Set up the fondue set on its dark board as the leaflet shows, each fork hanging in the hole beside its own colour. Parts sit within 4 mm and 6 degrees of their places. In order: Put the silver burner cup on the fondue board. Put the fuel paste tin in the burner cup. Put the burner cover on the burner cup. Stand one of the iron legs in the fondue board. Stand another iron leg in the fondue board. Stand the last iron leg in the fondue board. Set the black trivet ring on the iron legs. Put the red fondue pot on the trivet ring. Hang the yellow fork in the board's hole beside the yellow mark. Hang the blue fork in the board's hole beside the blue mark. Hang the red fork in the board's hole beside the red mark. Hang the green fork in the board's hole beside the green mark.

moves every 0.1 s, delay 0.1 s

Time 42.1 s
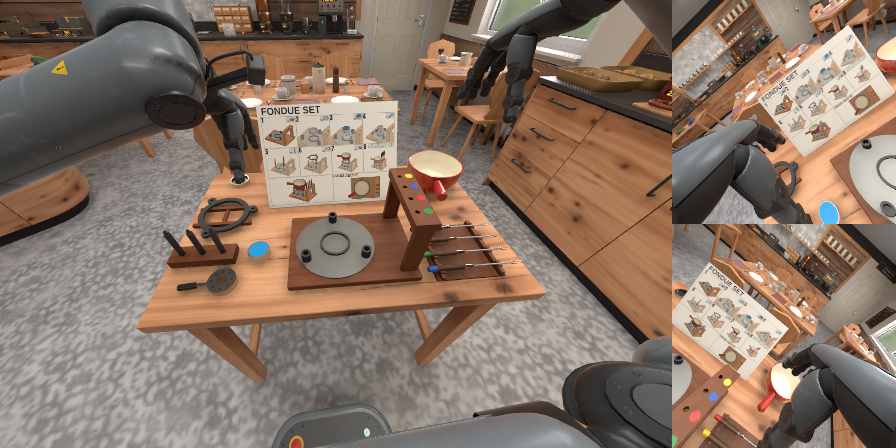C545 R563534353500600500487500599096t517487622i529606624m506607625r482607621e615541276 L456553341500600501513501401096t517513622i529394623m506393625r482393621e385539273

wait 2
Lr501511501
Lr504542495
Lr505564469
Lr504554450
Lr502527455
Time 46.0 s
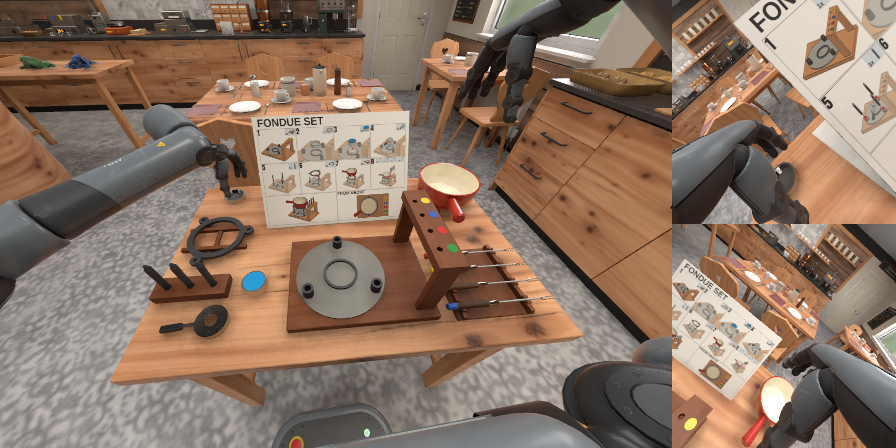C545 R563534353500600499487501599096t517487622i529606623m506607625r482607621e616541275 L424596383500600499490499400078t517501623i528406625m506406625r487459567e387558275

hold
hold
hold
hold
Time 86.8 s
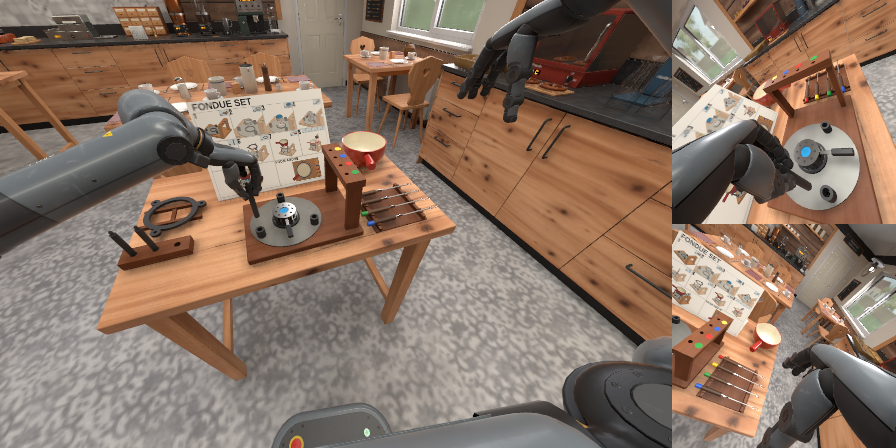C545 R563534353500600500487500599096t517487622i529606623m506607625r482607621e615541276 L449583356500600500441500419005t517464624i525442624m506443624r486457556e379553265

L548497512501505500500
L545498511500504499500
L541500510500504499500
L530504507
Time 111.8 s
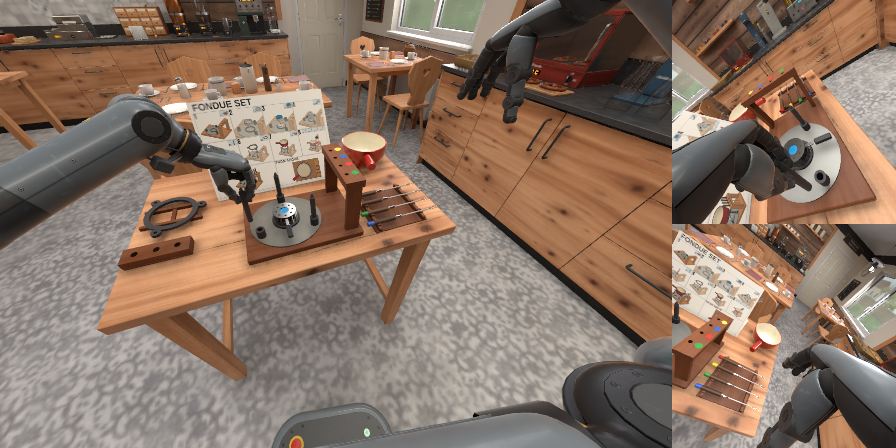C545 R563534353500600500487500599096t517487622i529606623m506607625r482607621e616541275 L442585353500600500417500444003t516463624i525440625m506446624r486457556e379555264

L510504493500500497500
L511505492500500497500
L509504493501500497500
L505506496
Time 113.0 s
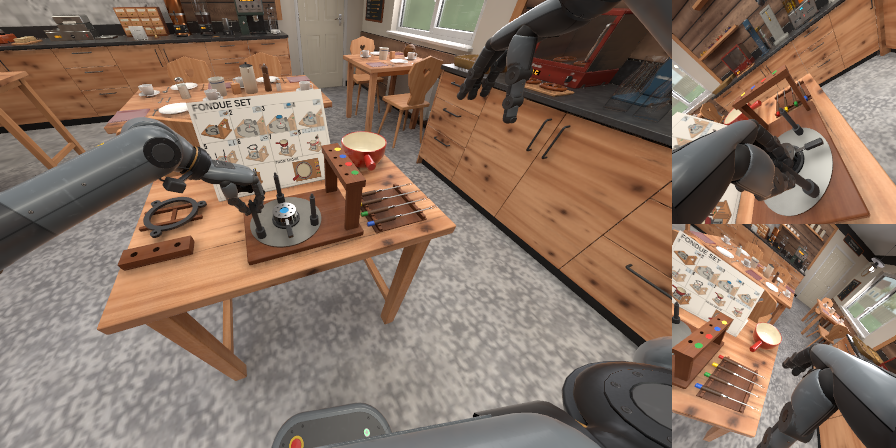C545 R563534353500600500486500599096t517487622i529606623m506607625r482607621e616541275 L447591350505600501417504444003t516463624i525440625m506445624r486457556e378558262

hold
L500505500
L500510500
L500511499
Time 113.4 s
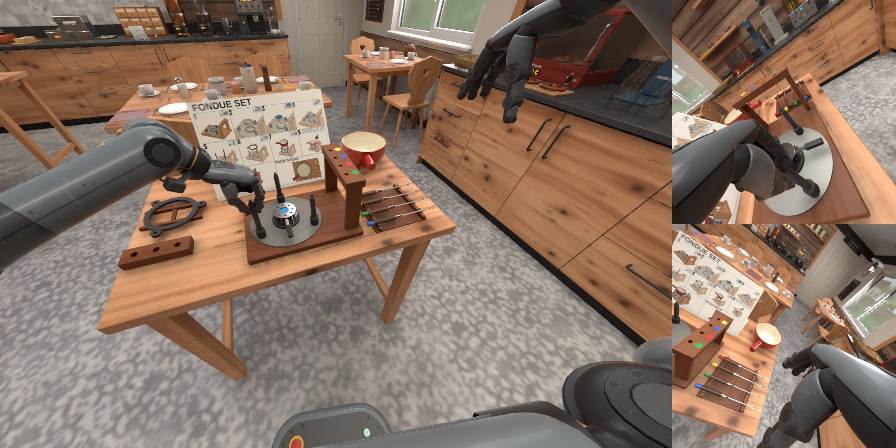C545 R563534353500600500487500599096t517487622i529606623m506607625r482607621e616541275 L446592350505600501417504444003t516463624i525440625m506445624r486457556e378558262

L500509500
L500505500
hold
hold
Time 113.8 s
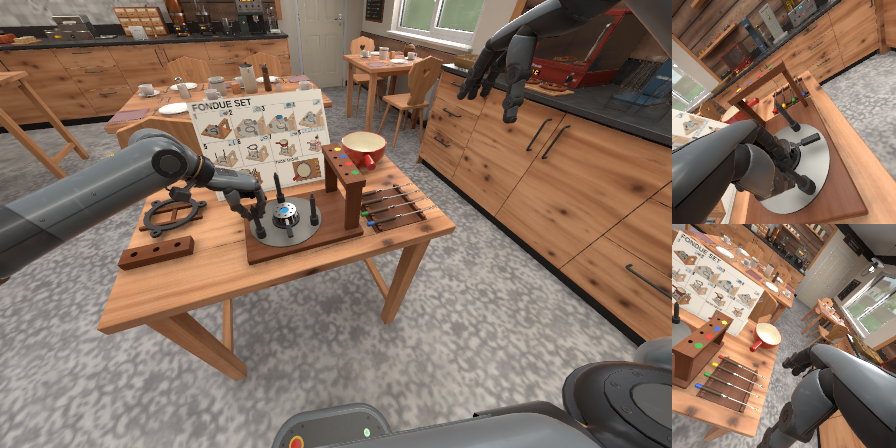C545 R563534353500600500487500599096t517487622i529606623m506607625r482607621e616541275 L446595350505600501417504444003t516463624i525440625m506445624r486457556e378560262

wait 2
Lt501493498i500506498m500501500
Lt500501500i500501500m500501500
Li500499500m500499500
Lt500502500i500498500m500498500
Lt500502500i500498500m500497500
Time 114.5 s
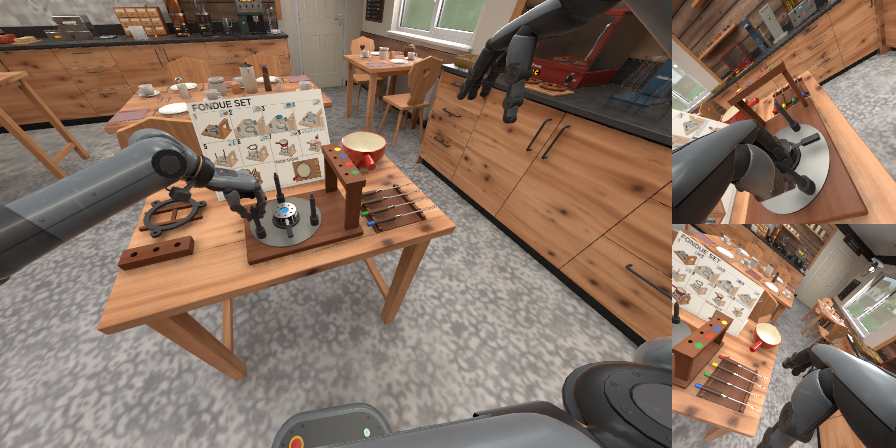C545 R563534353500600500487500599096t517487622i529606623m506607625r482607621e616541275 L446595350505600501417504444006t516465624i525439626m506445625r486457556e378560262

Lt500502500i500497500m500496500
Lt500507500i501494500m500492500r500501504
Lt500506499i500495499r500501505
Lt500504499i500499499r500501505
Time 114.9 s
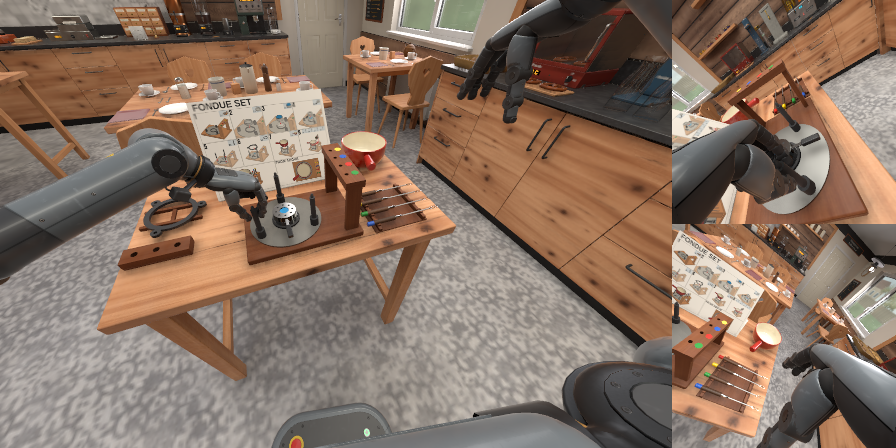C545 R563534353500600500487500599096t517487622i529606623m506607625r482607621e616541275 L446595350505600501417504444013t516467624i525435626m506440625r486458557e378560262

Li500502499r500501506
Lr500501505
Lr500501504
hold
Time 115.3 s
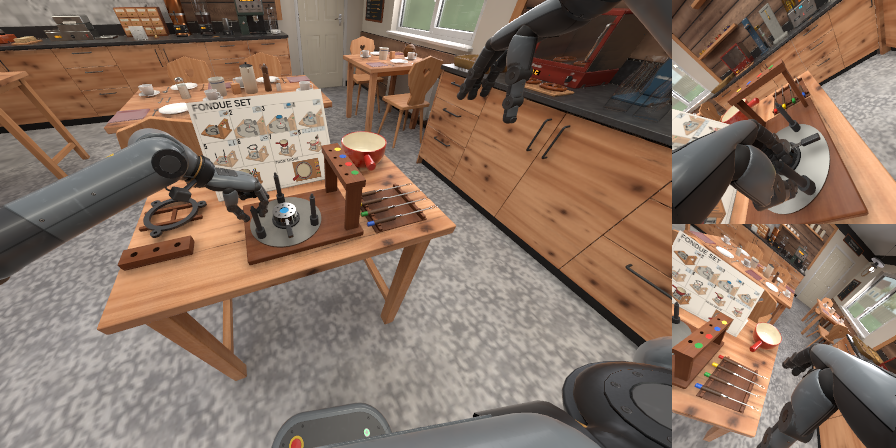C545 R563534353500600500487500599096t517487622i529606623m506607625r482607621e616541275 L446595350505600501417504444019t516471623i525435624m506436625r487459564e378560262

Lr500500501
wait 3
Rr501492501
Rr503463497
Rr505437472
Rr504444451
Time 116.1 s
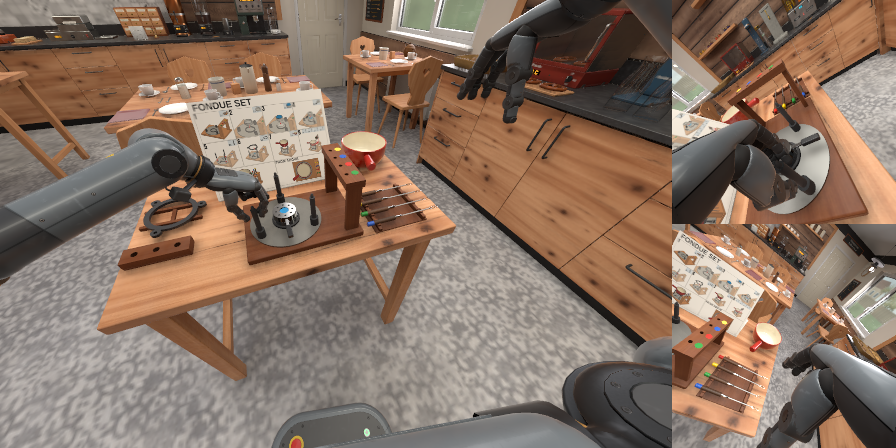C545 R563534353500600500487500599096t517487622i529606623m506607625r483596622e616541275 L446595350505600501417504444019t516471623i525435624m506436625r487460566e378560262

Rr502469454
Rr500493473
Rr500498491
Rr500500494
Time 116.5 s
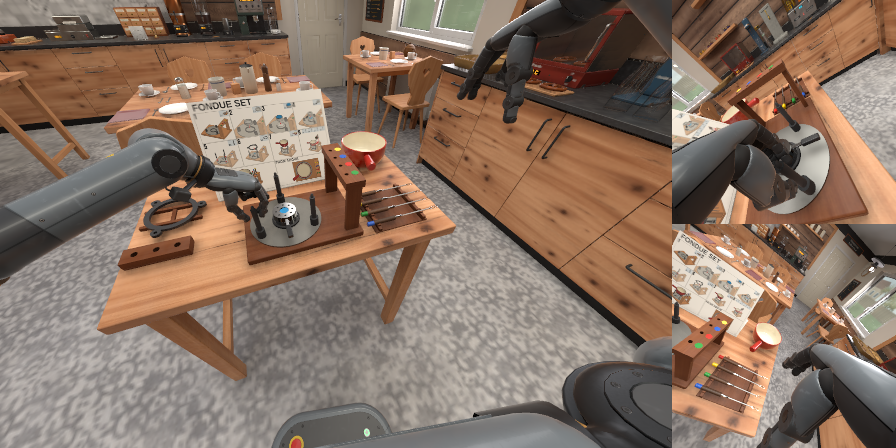C545 R563534353500600500487500599096t517487622i529606623m506607625r487540573e616541275 L446595350505600501417504444019t516471623i525435624m506436625r487460566e378560262

R497502501500498500500t500505502i499495501m500494500 L500495500
R492506503500494500500t500511502i499489501m500489500r500501497 L500487500
R487510505501490500500t500511502i499489501m500488500 L500477500
R482514507501486499500t500510500i499488500m500488500 L500467501
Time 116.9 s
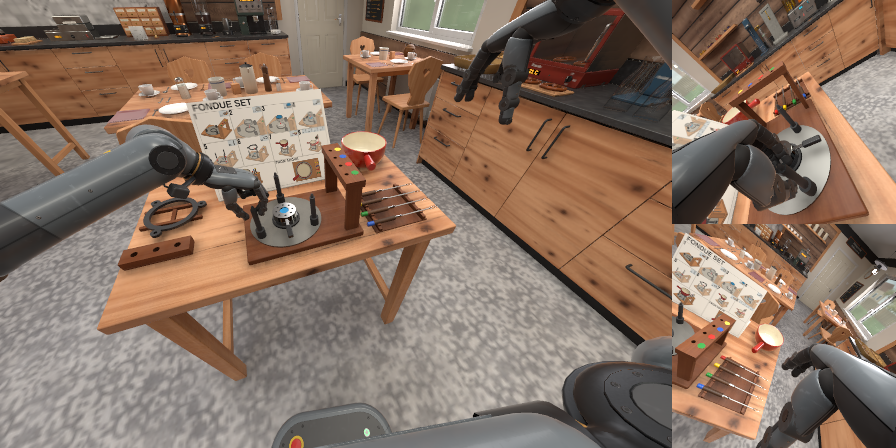C545 R562535353500600500482500598093t517491623i529600625m506602625r487540567e615542276 L447593350505600501417504444019t516471623i525435624m506436625r487460566e378559262

R479516508501484499500t500510500i499488500m500488500 L502466505500503501500t501505500i500495500m500494500
R477517508501483500500t500510500i499489500m500488500 L505474512501507502500
R477518509501483500500t500511500i500495500m500494500 L507484515502509501500
R477518510501483500500t500504500i500496500m500495500 L506493513502507501500t500502500
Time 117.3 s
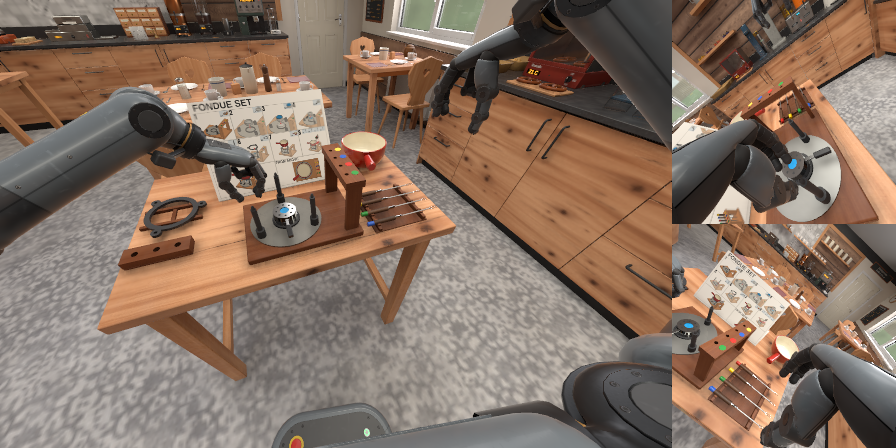C545 R553542357501600502460499592065t517504624i527585625m506587625r487540567e613547281 L448580352503600501415504448026t517474623i525432624m506432625r487460566e380555267

R477517509501483499500t500503500i500497500m500497500 L504498507501504501500
R477516508502482499500t500499500i500499500m500499500
R477517508502482500500t500508499i500496499m500496499r500500498 L500500500500501500500
R477517508501483500500t500501500i500499500m500499500r500500499 Le499497499
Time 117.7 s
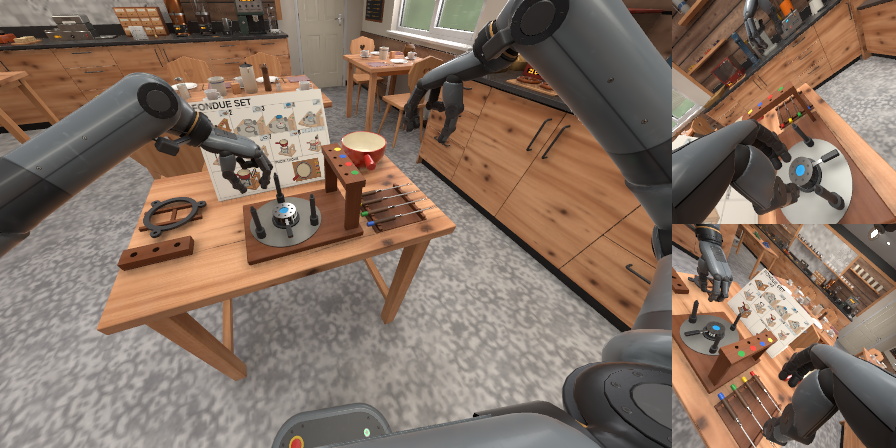C545 R542550361502600504437498578056t517510624i527582625m506582625r487540567e609552287 L449578356502600503411503454030t517476623i526430624m506430625r487460566e383555271

R478517509501483500500t500504500i500497500m500497500
R479516508501484500500t500499500i500501500m500501500r500500501
R482513506501487500500i500501500
R487509504501490500500m500501500
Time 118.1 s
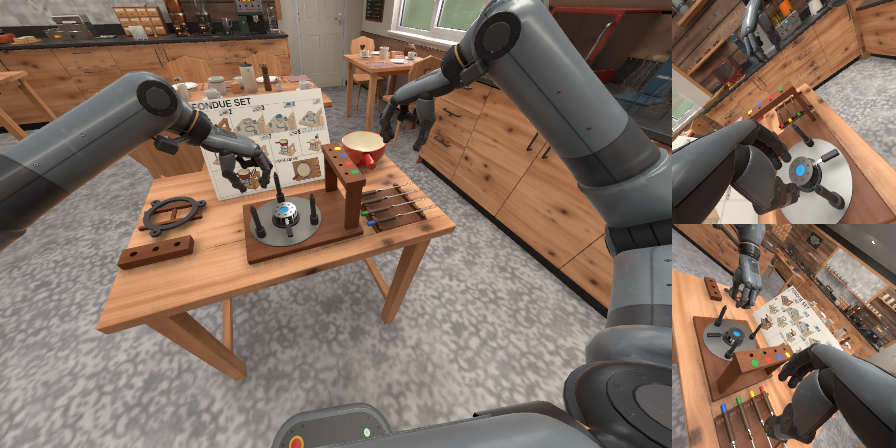C545 R533557364501600506419497559050t517513624i527579625m506580624r487540566e604557294 L449577356502600503411503455030t517476623i526430624m506430625r487459566e383554271

R493505503501494500500
R497502501
hold
hold
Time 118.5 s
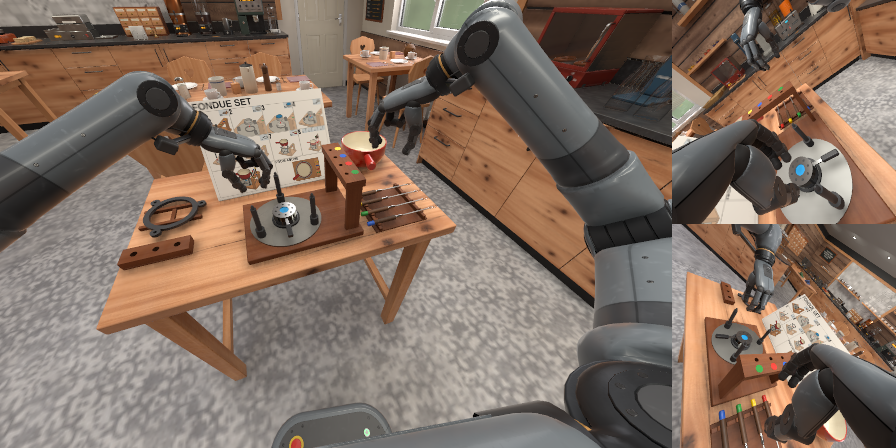C545 R529559366500600507414497550052t517513623i527581625m506581624r487540567e601559296 L449577356502600503411503455030t517476623i526430624m506430625r487460566e383554271

B500500502
B500500509
B500500518
B500500529
R498500500 L498500500 B500500537
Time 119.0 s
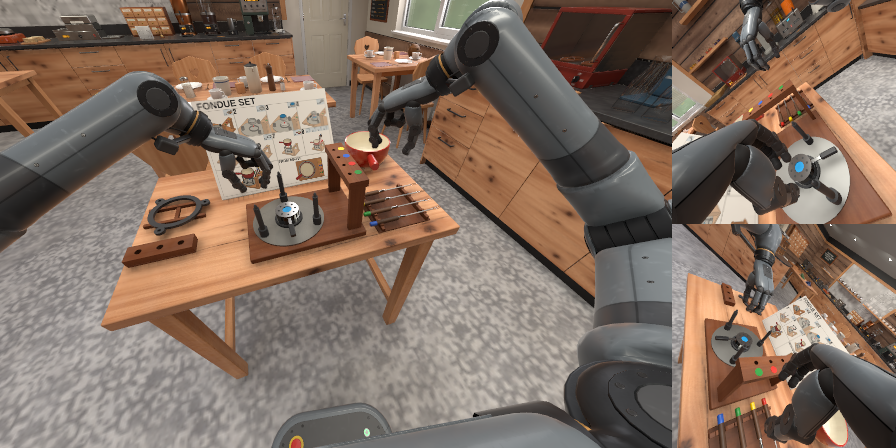C545 R529560366500600507414497551052t517513623i527581625m506581624r487540567e601559296 L449577356502600503411503455030t517476623i526430624m506430625r487459566e383554271

R498500500 B500500545
L499500499 B500500552
B500500559
L499499499 B500500565
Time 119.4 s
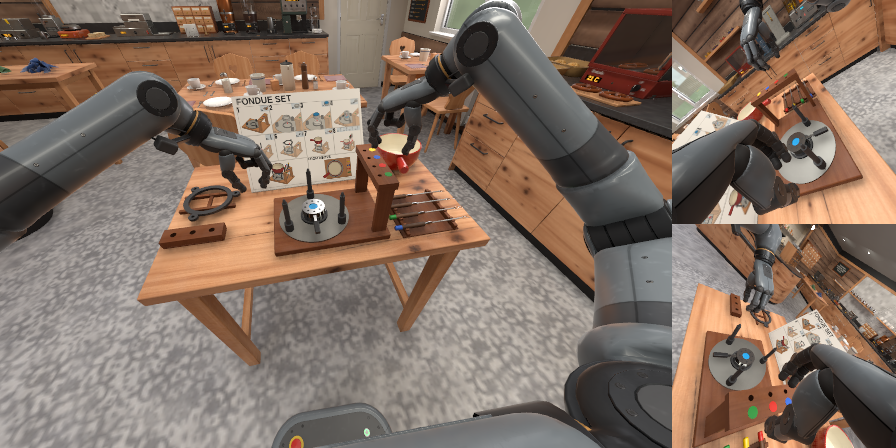C545 R528560366500600507414497551052t517513623i527581625m506581624r487540567e601559296 L449577356502600503411503455030t517476623i526430624m506430625r487459566e383554271

R498500499 B500500570
L499500500 B500500574
R499499500 B500500578
B500500580
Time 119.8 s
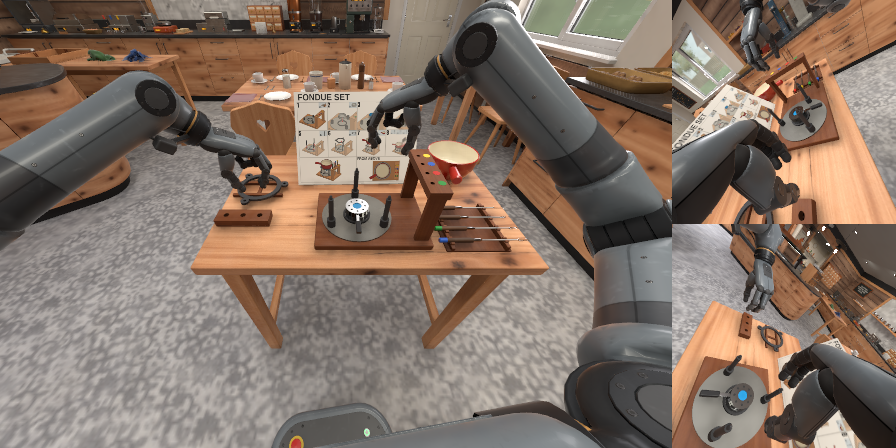C545 R528560366500600507414497551052t517513623i527581625m506581624r487540567e601559296 L449577356502600503411503455030t517476623i526430624m506430625r487459566e383554271

B500500581
B500500581
B500500581
B500500578
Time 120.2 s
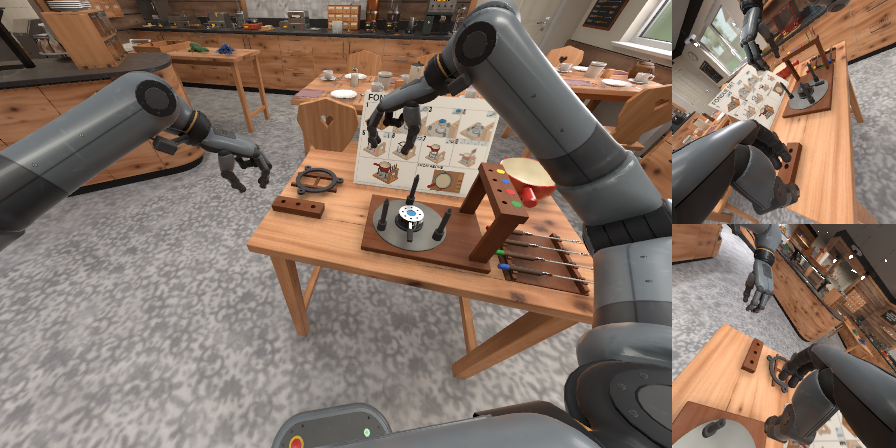C545 R528560366500600507414497551052t517513623i527581625m506581624r487540567e601559297 L449577356502600503411503455030t517476623i526430624m506430625r487459566e383554271

B500500575
B500500570
B500500566
R501500499 B500500560
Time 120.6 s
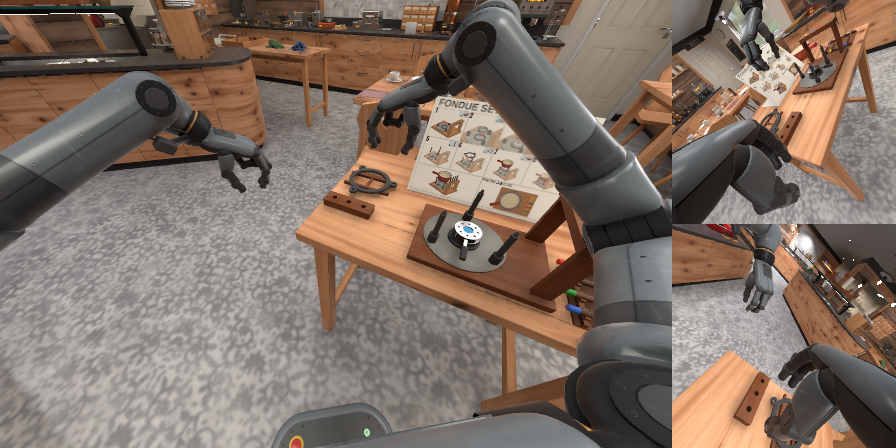C545 R528559366500600507414497551052t517513623i527581625m506581624r487540567e601559297 L449577356503600503411503455030t517476623i526430624m506430625r487459566e383554271

B500500552
B501500544
B501500536
L502500500 B500500528
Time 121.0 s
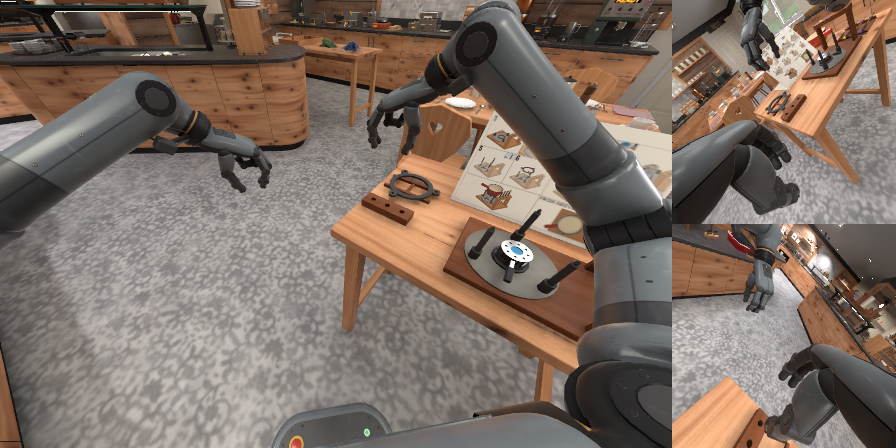C545 R528559366500600507414497551052t517513623i527581625m506581624r487540567e601559297 L449577356503600503411504455030t517476623i526430624m506430625r487459566e383554271

R502500500 B499500519
B500500510
L502499500 B503500502
B513500499
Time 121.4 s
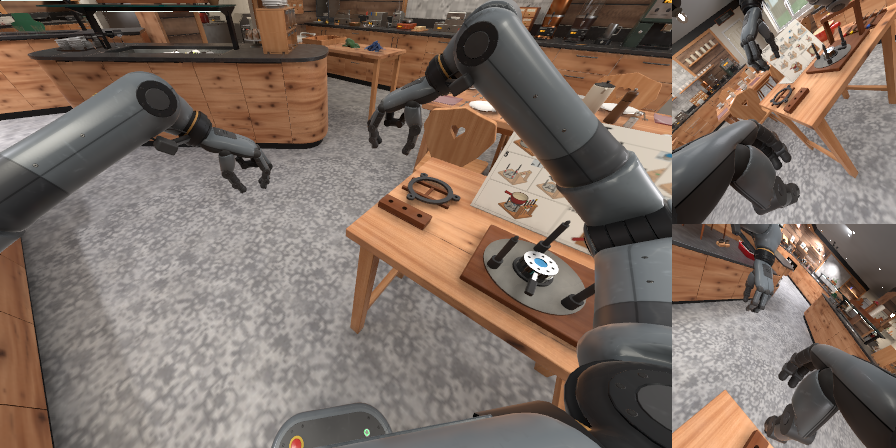C545 R529559366500600507414497551052t517513623i527581625m506581624r487540567e601559297 L449577356503600503411504455030t517476623i526430624m506430625r487459566e383554271

L500501502 B526500499
B539500500
B549500500
R500502503 B555500500
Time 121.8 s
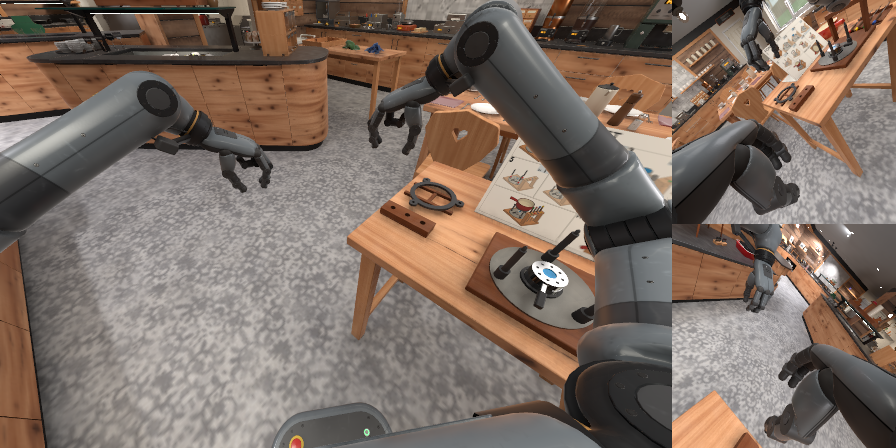C545 R529559366500600507414496551052t517513623i527581625m506581624r487540567e601559297 L449577356502600503411504455030t517476623i526430624m506430625r487459566e383554272

B559500500
B559500500
B555500500
B548500500
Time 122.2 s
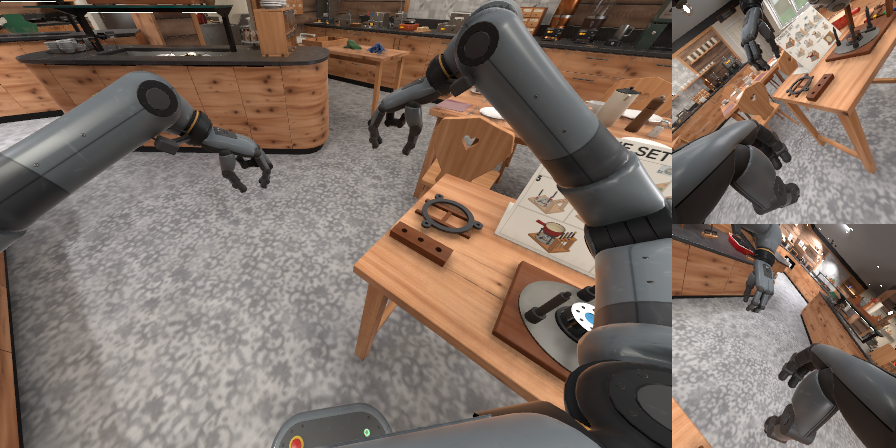C545 R529560366500600507414497551052t517513623i527581625m506581624r487540567e601559296 L449577356502600503411503455030t517476623i526430624m506430625r487459566e383554271

B538500500
B526500500
L501497496501500500500 B513500500
B503500496
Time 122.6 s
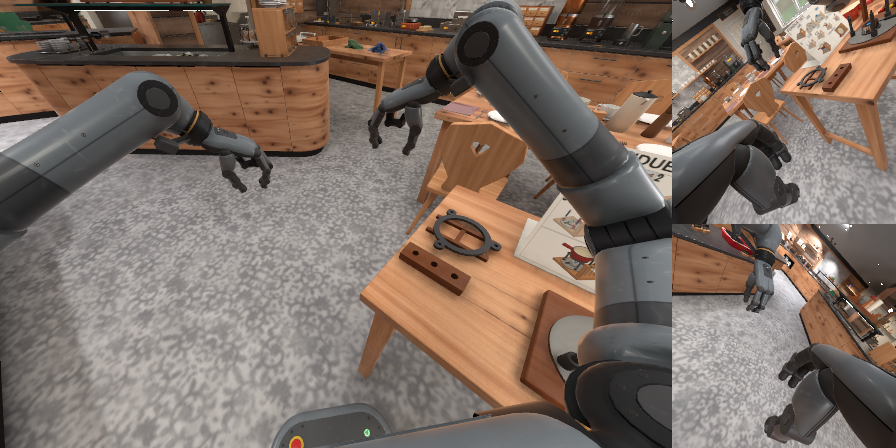C545 R529560366500600506414497551052t517513623i527581625m506581624r487540567e601559295 L449578356502600502411503455030t517476623i526430624m506430625r487459566e383554270

B499500487
B499500474
B500500461
R503501502 L502501502 B500500451
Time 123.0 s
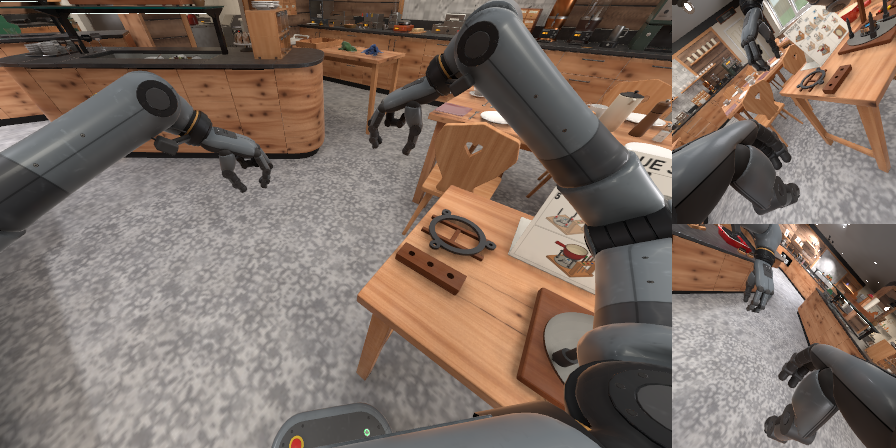C545 R529559366500600507414497551052t517513623i527581625m506581624r487540567e602559297 L450577356503600503411504455030t517476623i526430624m506430625r487459566e384554272

L502500501 B500500442
B500500436
R501499498 L501499499 B500500430
B500500426
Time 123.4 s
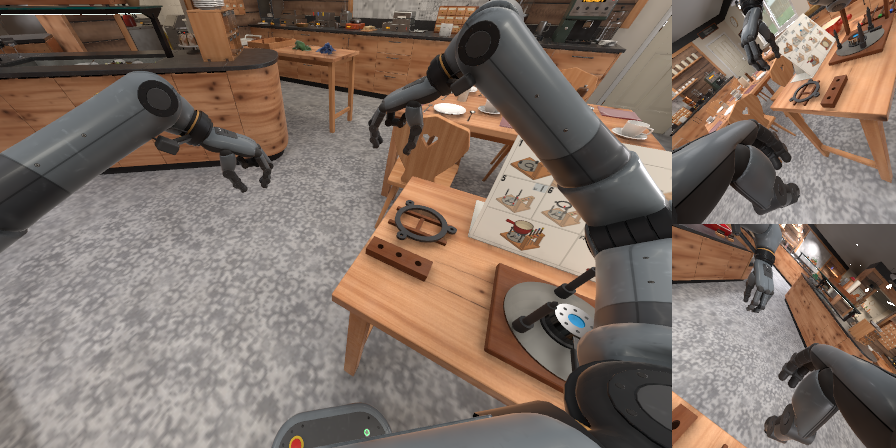C545 R529559366500600507414497551052t517513623i527581625m506581624r487540567e601559296 L450577356503600503411504455030t517476623i526430624m506430625r487459566e383554272

B500500423
L501500500 B500500423
B500500424
B500500428
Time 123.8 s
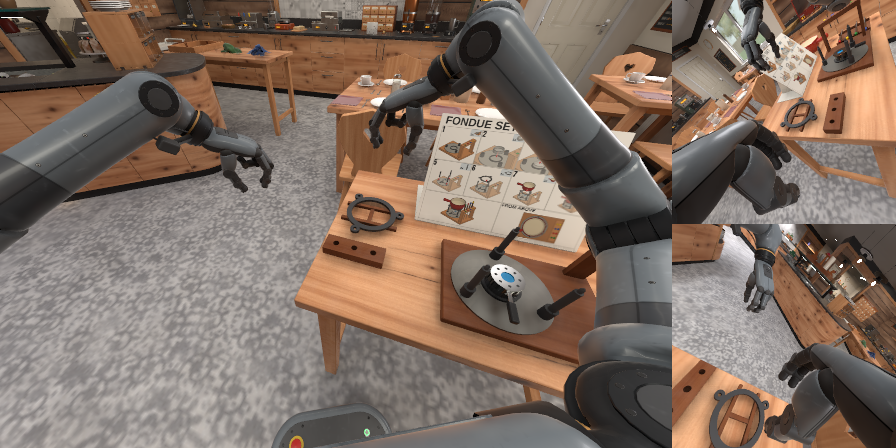C545 R529560366500600507414497551052t517513623i527581625m506581624r487540567e601559296 L450577356503600503411504455030t517476623i526430624m506430625r487459566e383554272

B500500433
B500500440
R499500500 B500500449
L498500499 B500500459
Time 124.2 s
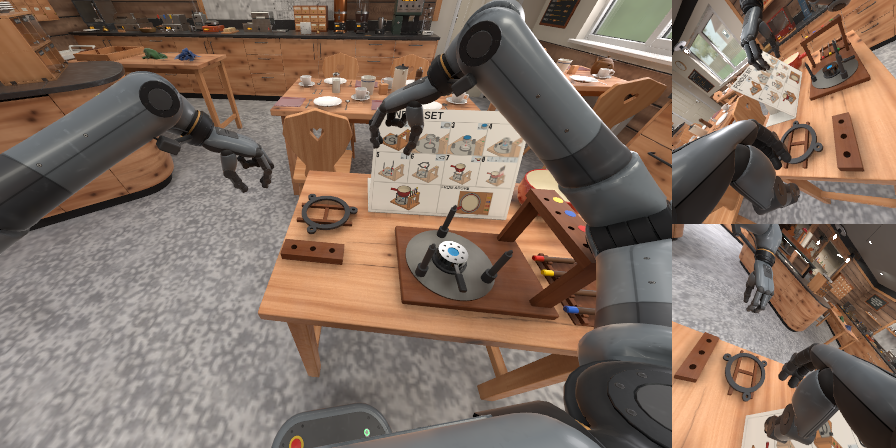C545 R529560366500600507414497551052t517513623i527581625m506581624r487540567e601559296 L450577356502600503411503455030t517476623i526430624m506430625r487459566e383554272

B500500470
B500500482
R498500500
R497500500 L498500499
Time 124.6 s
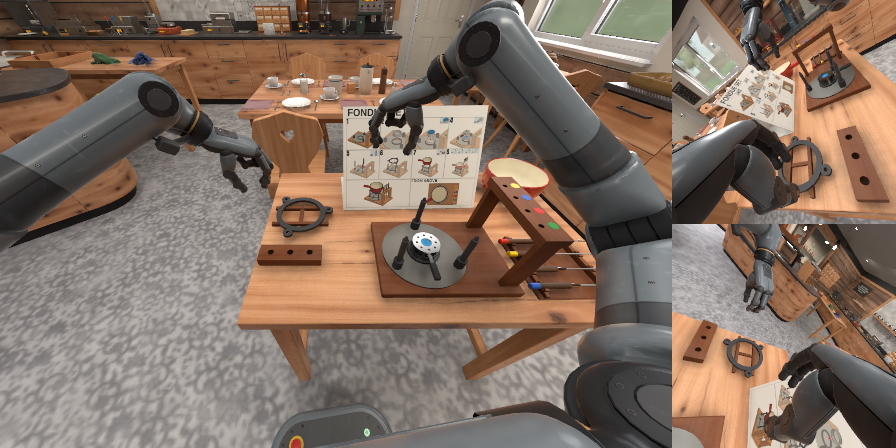C545 R529560366500600507414497551052t517513623i527581625m506581624r487540567e601559296 L450577356502600503411503455030t517476623i526430624m506430625r487459566e383554272

hold
hold
hold
hold
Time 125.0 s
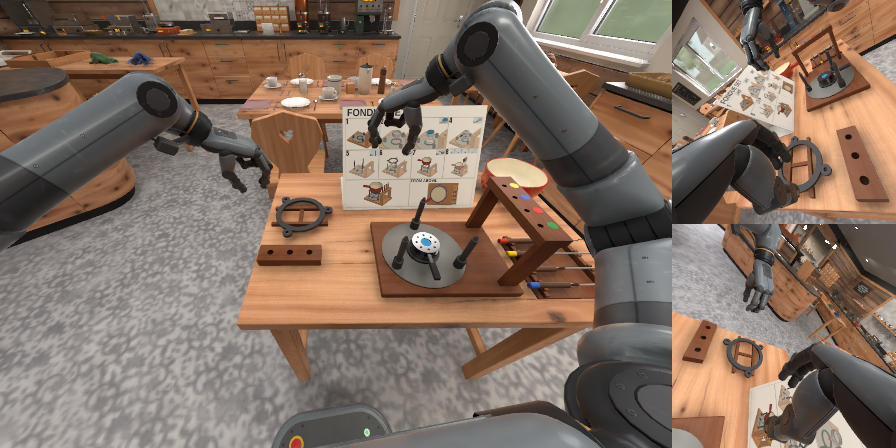C545 R529560366500600507414497551052t517513623i527581625m506581624r487540567e601559296 L449577356503600503411504455030t517476623i526430624m506430625r487459566e383554271

Re503493498
Re508481494
Re511475491
Re509473490
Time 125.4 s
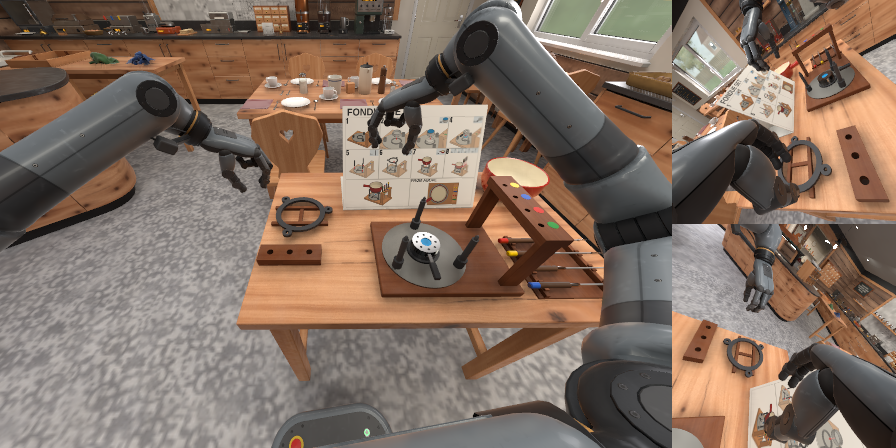C545 R529559366501600507414497550052t517513623i527581625m506581624r487540567e603555295 L449577356502600503411504455030t517476623i526430624m506430625r487459566e383554271

Re508474490
Re505478492
hold
hold
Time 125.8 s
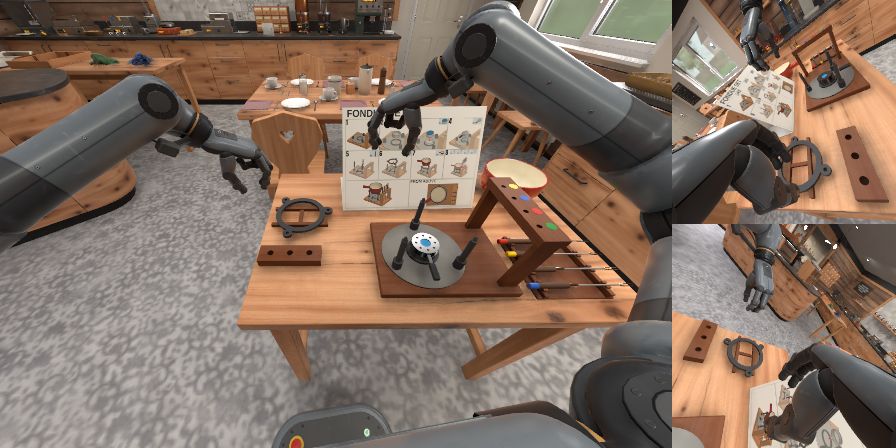C545 R529560366501600507414497550052t517513623i527581625m506581624r487540567e606545291 L449578356502600503411504455030t517476623i526430624m506430625r487459566e383555271

hold
R499500500 L500501500
R494503502500496500500 L501508504501503501500
R488507504501491500500 L502517509501506501500
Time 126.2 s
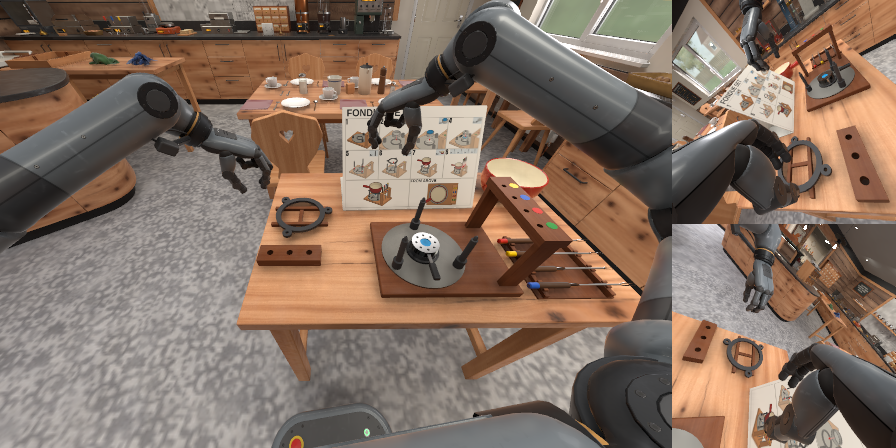C545 R528560366500600507413497550052t517513623i527581625m506581624r487540567e606544291 L449578356502600503411504455030t517476623i526430624m506430625r487459566e383554271

R481512506501487499500e487506515 L504526514502508501500
R476514508501484499500e482507519 L505533518503510502500
R474515508501482499500e479509520 L505537519503512502500
R473515508501481500500 L505538519504513502500
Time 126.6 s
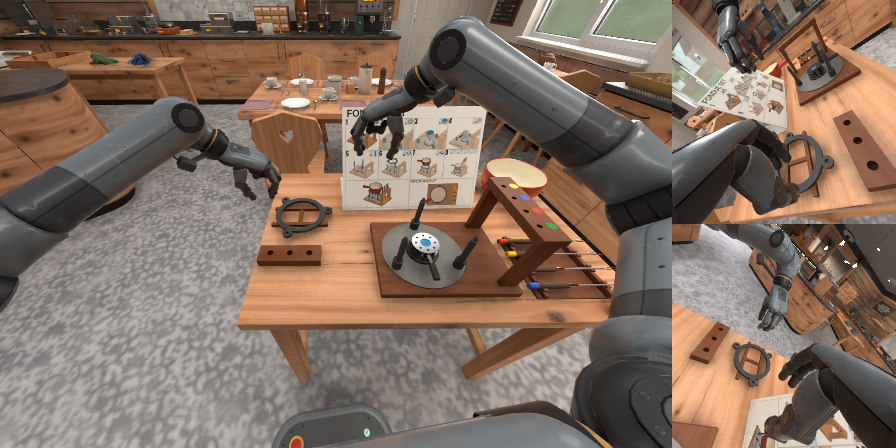C545 R519565369500600508405497530052t517513623i527581625m506581624r487540567e601547297 L451590363500600506405502468030t517476623i526430624m506430625r487459566e387559276

R473516508502481500500 L505536519504512502500
R474517508502482499500 L505532517503510502500
R474519508501482499500 L504524512502508502500
R473521508501482499500 L502515508502505501500
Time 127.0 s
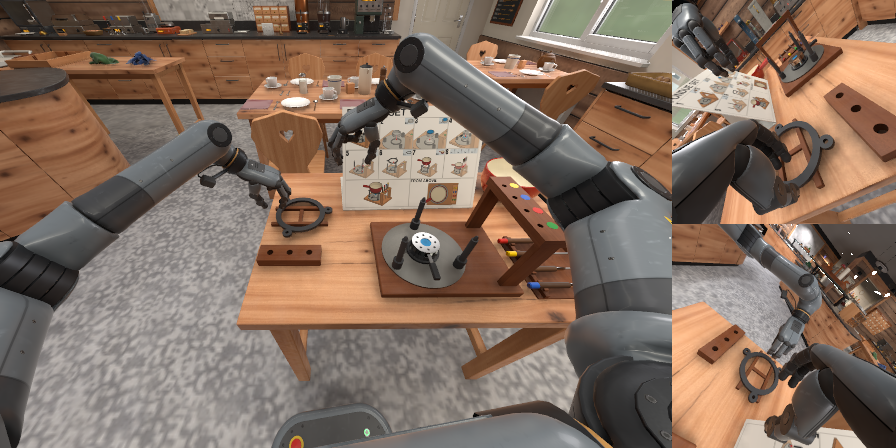C545 R507573373498600510400498502052t517513623i527581625m506581624r487540567e589552306 L453605371499599510401501485030t517476623i526430624m506430625r487459566e395566283

R473526508502482500500 L501508504
R474532508502482500500 L501503500501501500500
R477539507501483499500
R479545506501486499500e472513507 L500499500
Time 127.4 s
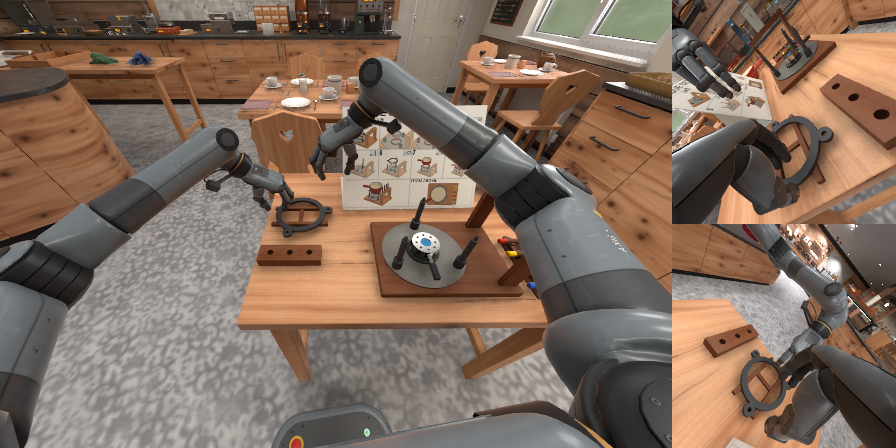C545 R496585376496599511403499474052t517513623i527581625m506581624r487540567e575556313 L454608372499599512401500489030t517476623i526430624m506430625r487459566e398568285

R485548504501490500500e481515503
R493545503501495500500e489518500
R498536501501498500500e496516498
R500524500e500509498
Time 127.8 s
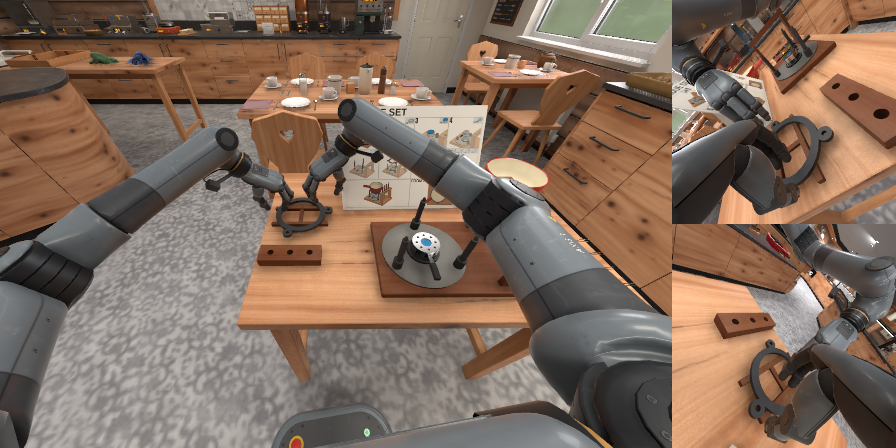C545 R490606378495599511408500462052t517513623i527581625m506581624r487540567e566563314 L454608373499599512401500489030t517476623i526430624m506430625r487459566e398568285

R500512500
hold
hold
hold
hold
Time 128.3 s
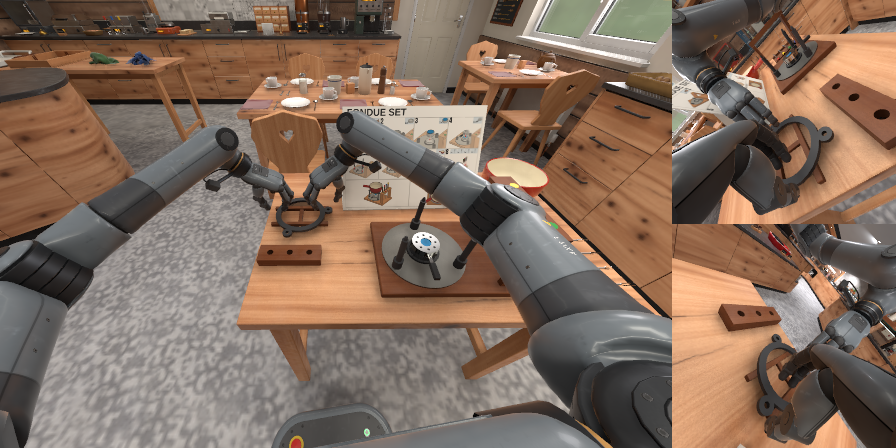C545 R490610378495599511408500462052t517513623i527581625m506581624r487540567e565566314 L454608373499599512401500489030t517476623i526430624m506430625r487459566e398568285

R500509499 L500509500
R499518498 L500517500
R498521498 L501520500500501500500
R499518499 L501516500
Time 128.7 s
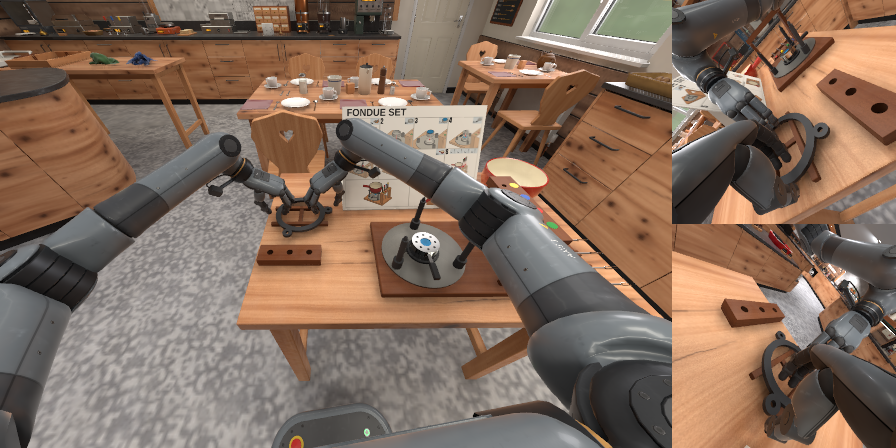C545 R490615377495599511408500462052t517513623i527581625m506581624r487540567e565567314 L454613373499599512401500489030t517476623i526430624m506430625r487459566e398569285

R500509499 L501509499
L500503499
hold
R500500500t500503500i500497500m500497500 L500499500t500497500i500502500m500503500
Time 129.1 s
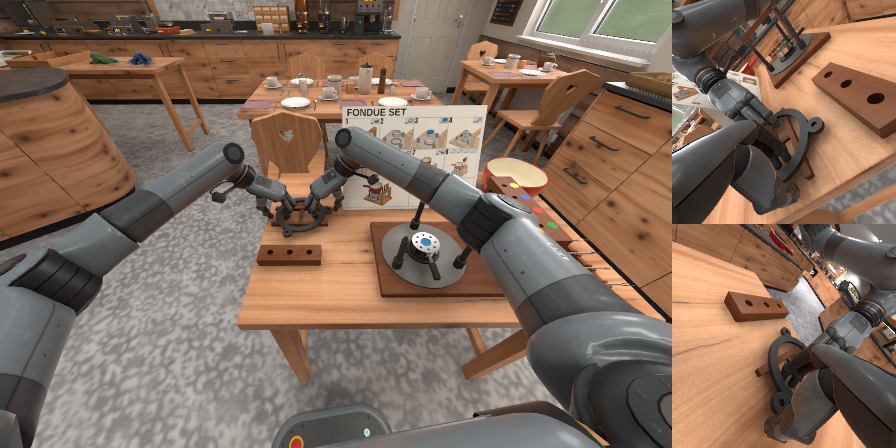C545 R490619377495599511408500462052t517513623i527581625m506581624r487540567e565570313 L454617372499599512401500490030t517476623i526430624m506430625r487459566e399571284

Rt500505500i500495500m500495500 Lt500495500i500504500m500505500
Lm500505500
Rt500505500i500495500m500495500 Lt500496500i500504500m500506500
Rt500504500i500495500m500495500 Lt500497500i500504500m500506500
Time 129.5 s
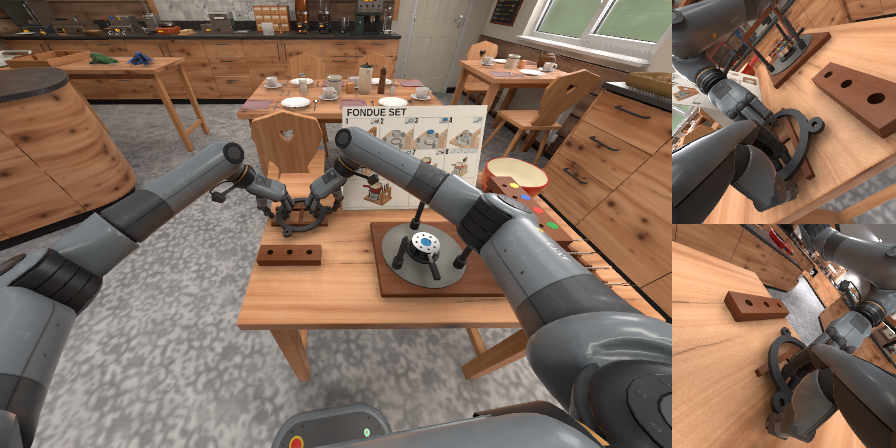C545 R490619377495599511408500462043t517517623i526576625m506576624r487540567e565570313 L454616373499599512401500490021t517472623i525434624m506434625r487459566e399571284

Ri500495500m500495500 Lt500497500i500504500m500506500
Rt500498500i500501500m500495500 Lt500497500i500504500m500506499
Rt500498500i500501500m500495500 Lt500496500i500504500m500501499
Rm500495500 Li500504500m500500499
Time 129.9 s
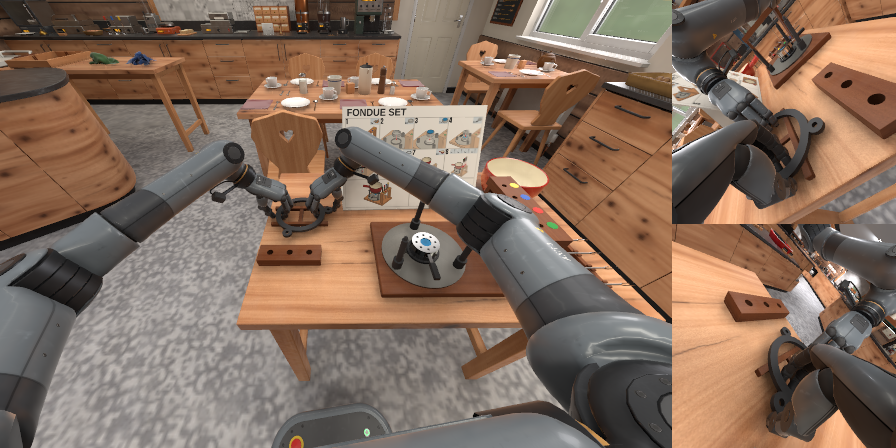C545 R490619377495599511408500462039t517517624i526575625m506571624r487540567e565570313 L454616373499599513401500490013t517468623i525438624m506439625r487459566e399571284

Rm500495500 Lt500496500i500505500
Rt500505500i500498500m500499500 Lt500497499i500502499m500504499
Rt501513498i500494499m500496498r500500498 Lt501490497i500505498m500508498r500500498
Rt501520496i499491498m500493496r500500497 Lt502483493i499509496m500511495r500500497
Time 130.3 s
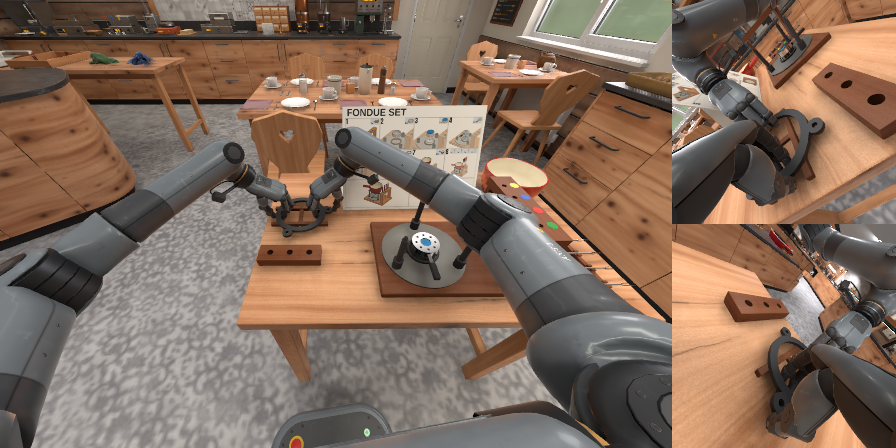C545 R490619377495599511408500462037t517518624i526575625m506568625r487540567e565570313 L454616373499599513401500490011t517466624i525439625m506439625r487459566e399571285

Rt501514497i499493498m500493497 Lt502481493i499510496m500511495
Rt501514498i499492499m500492498r500500497 Lt502481493m500511495r500500497
Rt501514498i499491499m500491498r500500497 Li499510497r500500497
hold
